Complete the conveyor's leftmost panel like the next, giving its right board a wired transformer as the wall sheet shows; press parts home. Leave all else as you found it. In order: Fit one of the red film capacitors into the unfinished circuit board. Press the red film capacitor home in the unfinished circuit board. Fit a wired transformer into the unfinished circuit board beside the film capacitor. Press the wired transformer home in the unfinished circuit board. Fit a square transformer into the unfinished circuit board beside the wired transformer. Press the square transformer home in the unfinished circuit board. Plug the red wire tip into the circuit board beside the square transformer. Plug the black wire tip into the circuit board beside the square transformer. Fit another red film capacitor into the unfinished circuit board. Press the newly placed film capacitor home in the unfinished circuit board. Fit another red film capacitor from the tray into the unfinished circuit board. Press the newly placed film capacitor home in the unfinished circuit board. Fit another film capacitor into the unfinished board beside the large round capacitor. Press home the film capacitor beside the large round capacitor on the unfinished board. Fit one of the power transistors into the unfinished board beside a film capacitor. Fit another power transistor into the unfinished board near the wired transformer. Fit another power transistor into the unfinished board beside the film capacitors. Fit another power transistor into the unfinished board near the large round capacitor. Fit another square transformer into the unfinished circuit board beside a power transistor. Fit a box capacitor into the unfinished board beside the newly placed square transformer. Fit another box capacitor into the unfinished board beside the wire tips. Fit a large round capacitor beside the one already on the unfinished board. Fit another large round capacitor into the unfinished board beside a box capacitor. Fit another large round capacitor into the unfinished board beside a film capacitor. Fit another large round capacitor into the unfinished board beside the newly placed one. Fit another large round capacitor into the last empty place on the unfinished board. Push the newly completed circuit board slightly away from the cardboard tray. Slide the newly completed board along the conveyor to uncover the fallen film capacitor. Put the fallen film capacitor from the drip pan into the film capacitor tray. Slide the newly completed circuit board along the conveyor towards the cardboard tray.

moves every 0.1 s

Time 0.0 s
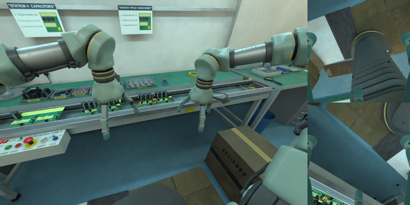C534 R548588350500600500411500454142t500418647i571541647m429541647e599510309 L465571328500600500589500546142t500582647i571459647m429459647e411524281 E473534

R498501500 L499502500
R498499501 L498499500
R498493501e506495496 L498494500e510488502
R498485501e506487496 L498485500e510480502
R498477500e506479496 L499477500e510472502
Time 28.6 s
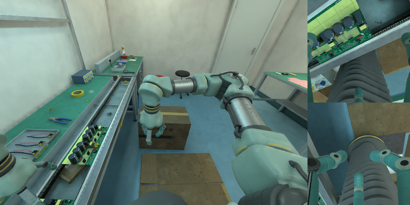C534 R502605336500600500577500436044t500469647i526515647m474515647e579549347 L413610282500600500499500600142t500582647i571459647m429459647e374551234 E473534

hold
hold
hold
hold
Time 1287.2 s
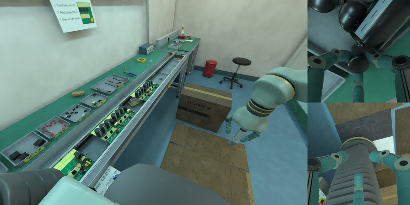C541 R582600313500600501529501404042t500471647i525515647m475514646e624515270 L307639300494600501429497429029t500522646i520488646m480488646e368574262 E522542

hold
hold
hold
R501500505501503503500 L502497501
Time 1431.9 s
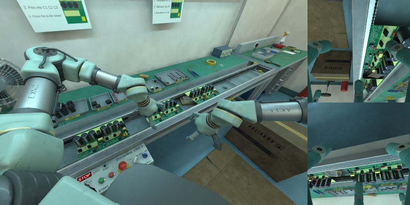C542 R556620331492593537405482525100t500442647i550529647m450529647e622538277 L504619350532593521413519546099t500558647i550471646m450471647e426540334 E522542

B499502479
B499500490
L501502502 B499501492
B499502483
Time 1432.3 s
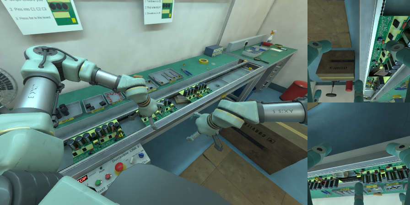C542 R555619331491592538405481524100t500442647i550529647m450529647e621538279 L504618350531592522413518547099t500558647i550471646m450471647e425540337 E522542

B500503473
B500503476
B500502488
hold
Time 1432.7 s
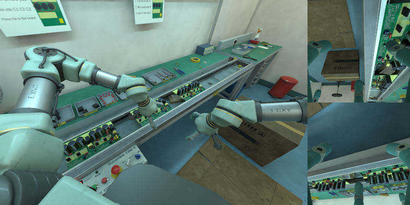C542 R555620332491592537405481525100t500442647i550529647m450529647e621538279 L504619351532593521413519546099t500558647i550471646m450471647e425540336 E522542

hold
hold
hold
hold
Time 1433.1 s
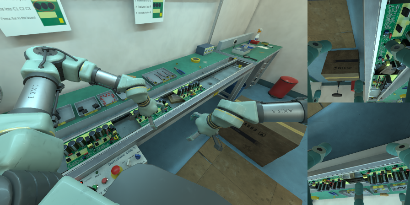C542 R556619331491592537405481525100t500442647i550529647m450529647e622538278 L504618350532592521413519546099t500558647i550471646m450471647e426540336 E522542

hold
hold
R502502501 L480500503493498502500t500501500i501500500m499499500
R502501501 L459498504486496504500t500502500i502499500m498499500
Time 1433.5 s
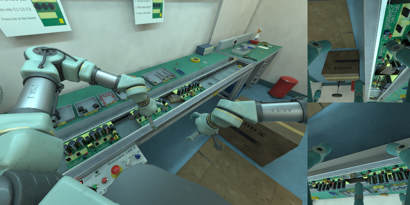C542 R555619332491592537405481524100t500442647i550529647m450529647e621538279 L502619351531593520413519546099t500558647i550471646m450471647e424540336 E522542

L445496505482494506500
L443496505481495506500
L444497504481495507500t500501500
L445496505481494507500
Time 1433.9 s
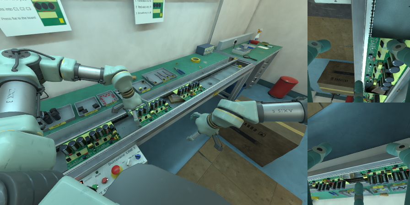C542 R556619331492592537405481525100t500442647i550529647m450529647e622538278 L481617351523597499409522534103t500560647i552470646m449470647e411540328 E522542

L445496504481494508500
R502502501 L444497505481494509500e471507479
L444497505482495510500e475511482
L444497506482495510500e479511485
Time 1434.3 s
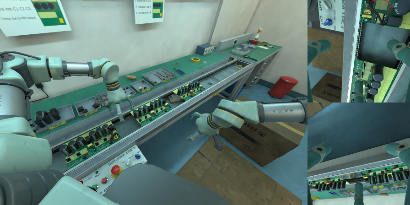C542 R556619331491592537405481525100t500442647i550529647m450529647e622538278 L459615352515596477405520522103t500560647i552470646m449470647e404541323 E522542

L443497506482495511500e483511488
L443497506483495512500e487510491
L443498505483495513500e492510495
L444498505484495513500e496507498
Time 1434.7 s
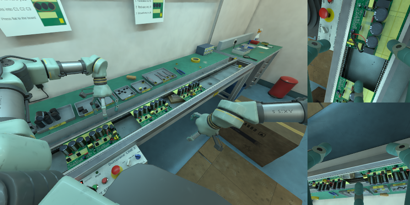C542 R556620331492592537405481525100t500442647i550529647m450529647e622538278 L437613353505590457401511512103t500560647i552470646m449470647e402544322 E522542

L444498505484495513500e501505502
L443498505484496514500e507505507
L443498504484497514500e513504511
L445498504484497514500e519509515
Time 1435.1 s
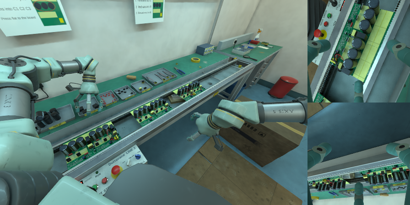C542 R556619331491592537405481525100t500442647i550529647m450529647e622538278 L415612353495579438400498505103t500560647i552470646m449470647e407544326 E522542

L454498504487498513500
L466499503491499510500
L482499501495500506500
L494500500
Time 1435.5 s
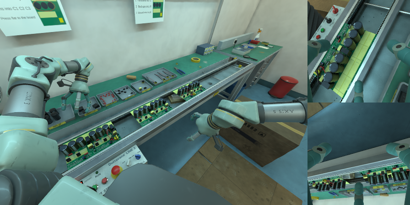C542 R556619331491592537405481525100t500442647i550529647m450529647e623538278 L401611354489569429401487503103t500560647i552470646m449470647e414546330 E522542

hold
L502501499500501501500
hold
L503502499
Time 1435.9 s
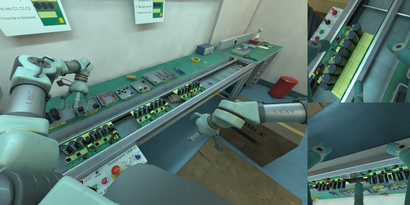C542 R556619331491592537405481525100t500442647i550529647m450529647e623538278 L400610354487568428401485504103t500560647i552470646m449470647e415546331 E522542

R502507502e484499513 L503507499e497513499
R501515502e484507513 L503515499e496521499
R501524501e484516513 L502524499e496529499
R501529501e484521513 L502529499e496534499
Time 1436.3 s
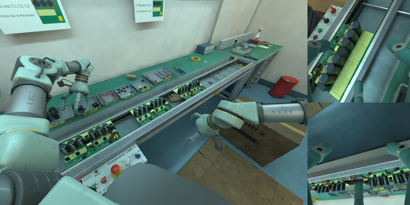C542 R556620331492592537405481525100t500442647i550529647m450529647e622538278 L400611354487568428401485504103t500560647i552470646m449470647e415546331 E522542

R502531501e485522513 L502531499e496536499
R502528501e485519512 L503527499e496533499
R502524502e485517512 L502523499e496531498
R501519501e485513511 L502519499e496527498
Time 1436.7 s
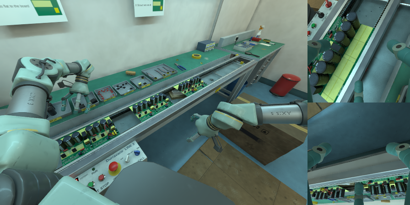C542 R556621331492592537405481525100t500442647i550529647m450529647e622539278 L400612354487568428401485504103t500560647i552470646m449470647e415547331 E522542

R501512501e485506510 L502512499e496521498
hold
L503501499
hold
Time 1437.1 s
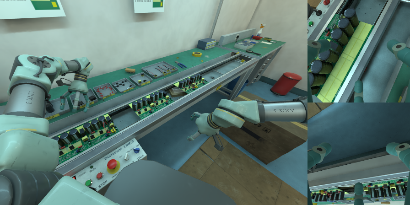C542 R556619331491592538405481524100t500442647i550529647m450529647e622537278 L400610354487568428401485504103t500560647i552470646m449470647e414545331 E522542

hold
hold
L496512500
L490523500
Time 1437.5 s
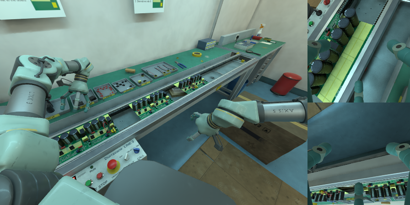C542 R556619331491592537405481525100t500442647i550529647m450529647e622537278 L400611354487568428401485504103t500560647i552470646m449470647e414546331 E522542

L487530499
L490529499
L495525498500499501500
L499523497e500530500
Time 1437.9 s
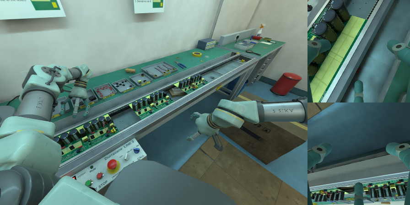C542 R556619331492592537405481525100t500442647i550529647m450529647e622537278 L395621355487568428401485504103t500560647i552470646m449470647e416555333 E522542

L501521496e499529499
L501520495500500500500e499529499
L501514496
hold
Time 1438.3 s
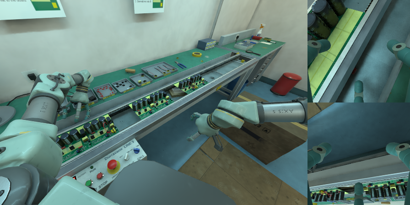C542 R556619331491592537405481525100t500442647i550529647m450529647e622538278 L394629354487568428401484503103t500560647i552470646m449470647e417562332 E522542

hold
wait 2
L503500497
L503501496
L504503495
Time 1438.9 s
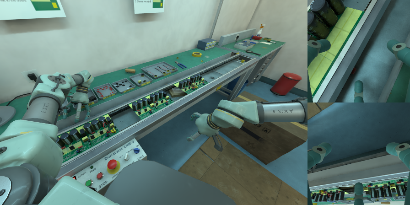C542 R556619331491592537405481525100t500442647i550529647m450529647e622538278 L394629354487568428401484503103t500560647i552470646m449470647e417563332 E522542

L504505494
L504506494
L504506494
L504506494
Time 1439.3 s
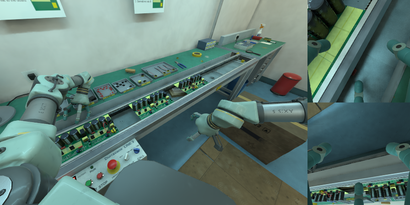C542 R556619331491592537405481525100t500442647i550529647m450529647e622538278 L395631353487568428401484503103t500560647i552470646m449470647e415563332 E522542

L504506495
L504506495
L504506494
L504505493
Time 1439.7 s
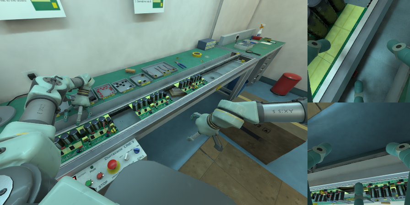C542 R556619331491592537405481525100t500442647i550529647m450529647e622538278 L395633352487568428401484504103t500560647i552470646m449470647e414563331 E522542

L503505493
L503505494
L503505494
L504505494
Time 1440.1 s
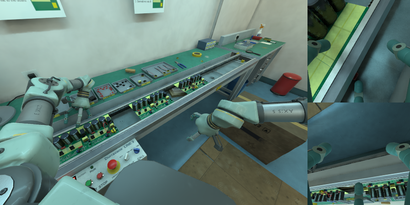C542 R556619331491592537405481525100t500442647i550529647m450529647e622538278 L395635350487568428401484504103t500560647i552470646m449470647e412564330 E522542

L504504493
L504503493
L503502493
L503501493
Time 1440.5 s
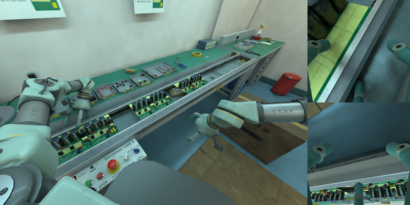C542 R556619331491592537405481525100t500442647i550529647m450529647e622538278 L396636348487568428401484503103t500560647i552470646m449470647e409563328 E522542

L504501492
L504501493
L504501493
L503502495500500500500
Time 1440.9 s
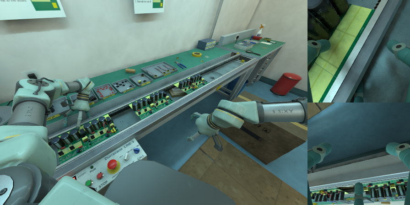C542 R556619331491592537405481525100t500442647i550529647m450529647e622538278 L397636345487568428401484503103t500560647i552470646m449471647e406563326 E522542

L503503497
Lm499499499
L502503500m498499499
L502504500
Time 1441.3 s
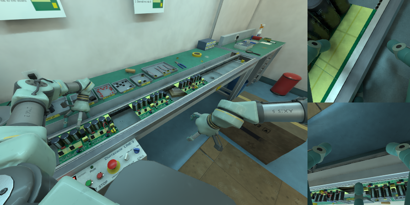C542 R556619331491592537405481525100t500442647i550529647m450529647e622538278 L397636345487568428401485503103t500560647i552470646m449471646e406563326 E522542

Lm498499500
L502504499m497498500
R502501500 L502500499m495498500
hold
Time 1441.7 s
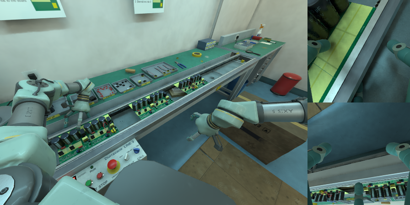C542 R556619331491592537405481524100t500442647i550529647m450529647e622538278 L397637345487568428401485503102t500560647i552470646m451471646e406563326 E522542

Lm494498500
Lm499500500
Lm501501500
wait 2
L502501499
hold
L502502499
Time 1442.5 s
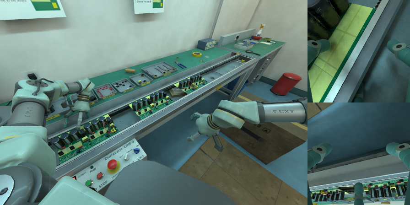C542 R556619330491592537405481525100t500442647i550529647m450529647e622537278 L397637345487568428401485504104t500560647i552470646m447470646e406563326 E522542

L502502499
L501502500
L499502500
L496503500
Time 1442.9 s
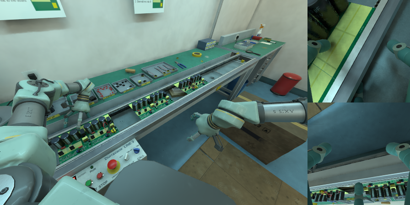C542 R556619331491592537405481525100t500442647i550529647m450529647e622537278 L396637345487568428401485503103t500560647i552470646m449470646e406563326 E522542

R501502502 L494503500m499500501
L493502498
L493502497
L492502495m496500500
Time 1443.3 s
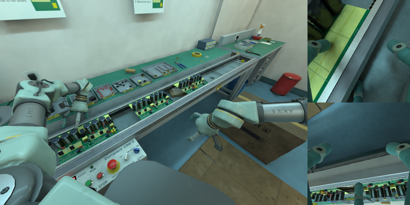C542 R556619331491592537405481525100t500442647i550529647m450529647e622538278 L393638345487568428401485503102t500560647i552470646m451470647e406564326 E522542

L492502493m495500500
L492501492m494500500
L493501492m493500500
L494502493m493500500
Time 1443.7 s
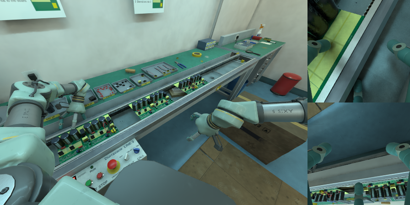C542 R556619331491592537405481525100t500442647i550529647m450529647e622538278 L390638343487568428401485503102t500560647i552470646m451470647e404563324 E522542

L496502494m492500499
hold
Lm491500499
hold
hold
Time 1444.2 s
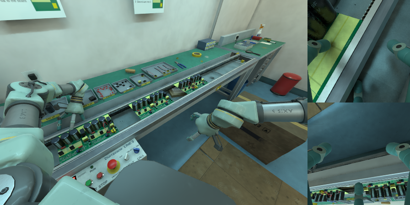C542 R556619331491592537405481525100t500442647i550529647m450529647e621538279 L389638342487569428401485503103t500560647i552470646m450469646e402563323 E522542

L500502498m491501500
L499502497
L497502495
L495503493m491502499
L494502491m491502499
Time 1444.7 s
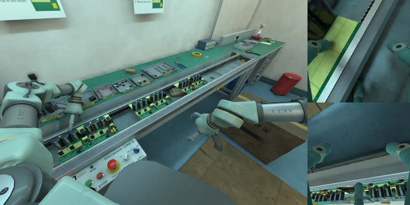C542 R556619331491592537405481525100t500442647i550529647m450529647e621538279 L387637341487569429401486503103t500560647i552470646m449470646e401563323 E522542

L492502490m490501499
L491502489
L491502488
L490502487
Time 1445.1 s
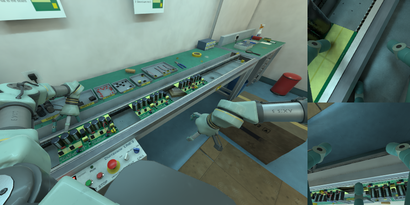C542 R556619331491592537405481524100t500442647i550529647m450529647e621538279 L384637338488569429401486503105t500560647i552470646m446470646e398562320 E522542

L490502487m492500500
L488503485m495502501
L487504484
L485505483m501507502
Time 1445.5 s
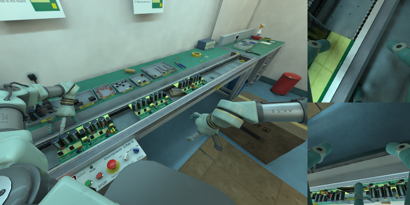C542 R555620331491592537405481525100t500442647i550529647m450529647e621538279 L381636336489571431401488503113t500560647i552470646m438461644e393561316 E522542

L484505482m504511503
L483505481m509515505
L483505481m514519506
L482506480m519527507
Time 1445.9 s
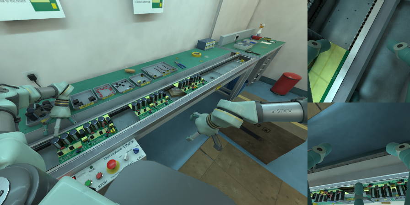C542 R555620331491592537405481525100t500442647i550529647m450529647e620538279 L376635332490572432401489503117t500560647i552470646m434455643e389560311 E522542

L481506480m524533508
L488502486m516519502
L492498490m503499499
L493498490m497491499
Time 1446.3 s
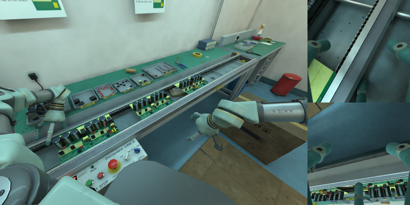C542 R556619331492592537405481525100t500442647i550529647m450529647e622538278 L371637326487568428401485503098t500560647i552470646m454480648e388560308 E522542

L492499490m494489499
L491500490
L490501490m498496499
L490501490
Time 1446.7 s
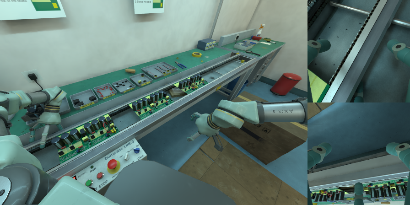C542 R556619331491592537405481525100t500442647i550529647m450529647e622538278 L367637323487568428401485503103t500560647i552470646m449471647e386560306 E522542

L491501490
L491500490
L491500490m499500500
L491500490
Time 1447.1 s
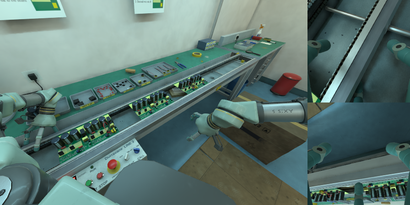C542 R556619331491592537405481525100t500442647i550529647m450529647e622538278 L362637319487568428401485504103t500560647i552470646m449470646e384560303 E522542

L491500489m498500500
L491501488
L492500488499500500500m497500500
L492500488
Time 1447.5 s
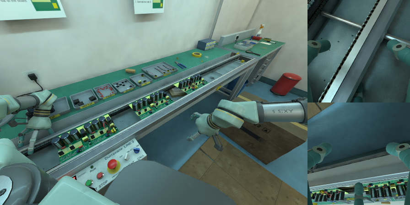C542 R556619331491592537405481525100t500442647i550529647m450529647e622538279 L359638317487569428401485503103t500560647i552470646m450470646e382560300 E522542

L492500488m496500500
L492500488
L493500489m495500500
L495500490
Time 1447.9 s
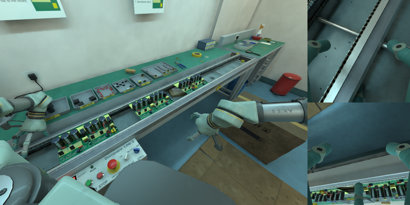C542 R556619331491592537405481525100t500442647i550529647m450529647e622538279 L355638313487569428401485503102t500560647i552470646m450470646e380560297 E522542

L497500493m494500500
L499500494
Lm493500500
hold
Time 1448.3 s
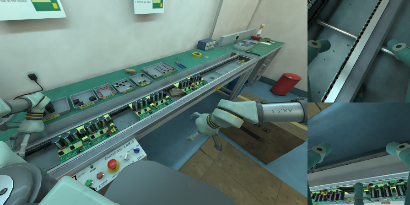C542 R556619331491592537405481525100t500442647i550529647m450529647e621538279 L353638311487569428401485503103t500560647i552470646m450470646e379560296 E522542

hold
L503497499m492500500
L503494499
L503493500m492500500
L502494502
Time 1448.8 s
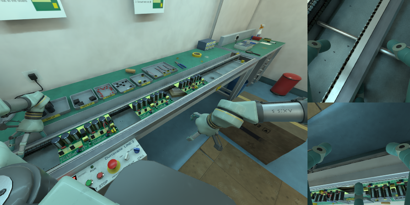C542 R556619331492592537405481525100t500442647i550529647m450529647e622538279 L353636311487568428401485503105t500560647i552470646m445471647e379560295 E522542

L501493505m497499500
L499492509m501499500
L498491512m505500500
L497491513
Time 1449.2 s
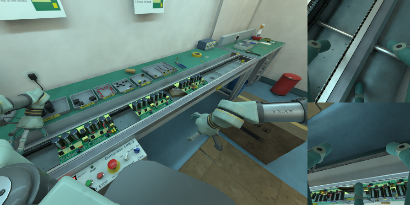C542 R556619331491592537405481525100t500442647i550529647m450529647e622538278 L352634315487568428401485503106t500560647i552470646m445470647e381560298 E522542

L498491512m504500500
L499491509m502500500
L501493505
hold
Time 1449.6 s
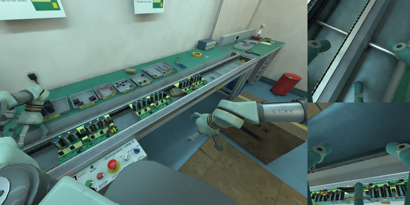C542 R556619331491592537405481525100t500442647i550529647m450529647e622538278 L350632319487568428401485504104t500560647i552470646m447470647e383560302 E522542

hold
hold
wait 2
L504498498
L504498499
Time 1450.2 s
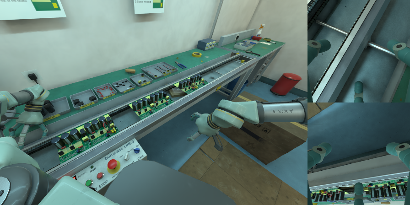C542 R556619331491592537405481525100t500442647i550529647m450529647e622538278 L350632319487568428401485504104t500560647i552470646m447470647e384560302 E522542

hold
hold
hold
L506481499
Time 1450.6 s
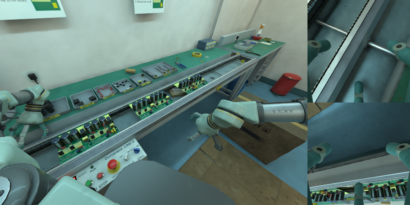C542 R556619331491592537405481525100t500442647i550529647m450529647e622538278 L350632319487568428401484504104t500560647i552470646m447470647e384560303 E522542

L508464502
L512455507500501499500
L518457512501504498500
L528467522504509497500
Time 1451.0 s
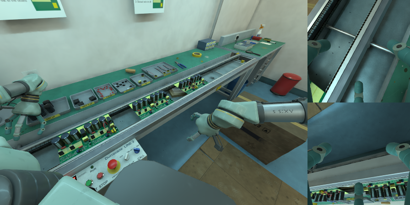C542 R556619331491592537405481525100t500442647i550529647m450529647e622538278 L352619323486569429401486505104t500560647i552470646m447470647e382556300 E522542

L538478533506514496500
L544485540507517496500
L545488543508517496500
L544489544508517497500
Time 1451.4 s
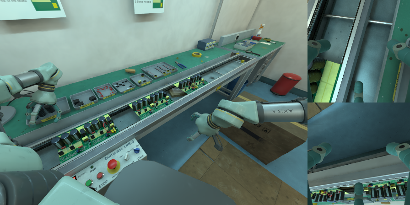C542 R556619331491592537405481525100t500442647i550529647m450529647e622538278 L368613339476577441404489525104t500560647i552470646m447470647e385552305 E522542

L543490543508517497500
L543490543508518497500e516493519
L540491541508518497500e516490518
L528495537507518495500e511496511
